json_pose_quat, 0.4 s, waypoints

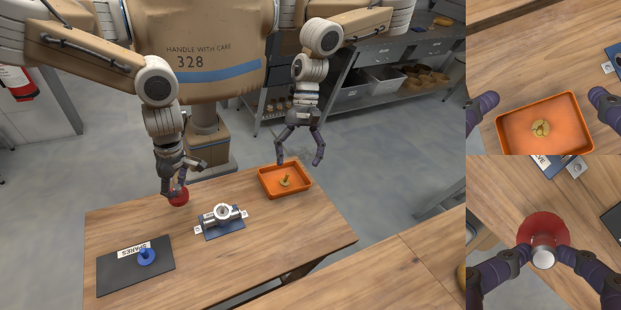R 359 -184 108, 0 0 -100, 73 -68 0, 18, tips 0 -17 146, 0 17 146. L 425 136 171, 51 -19 -84, -35 -94 0, 80, tips 0 49 146, 0 -48 147. Base. Camera 721 -211 627, -60 30 -74, 38 92 7
{"right": {"position": [0.359, -0.184, 0.108], "rotation": [0.001, -0.918, -0.397, -0.003], "gripper": 0.018, "thumb": [0.000, -0.017, 0.146], "index": [0.000, 0.017, 0.146]}, "left": {"position": [0.425, 0.136, 0.171], "rotation": [0.051, 0.944, -0.171, 0.278], "gripper": 0.080, "thumb": [0.000, 0.049, 0.146], "index": [0.000, -0.048, 0.147]}, "base": [0.000, 0.000, 0.000]}

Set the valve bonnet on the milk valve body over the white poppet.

{"right": {"position": [0.390, -0.149, 0.165], "rotation": [0.000, -0.895, -0.446, 0.001], "gripper": 0.003, "thumb": [0.000, -0.006, 0.142], "index": [0.000, 0.001, 0.140]}, "left": {"position": [0.425, 0.135, 0.171], "gripper": 0.081, "index": [0.000, -0.048, 0.146]}}
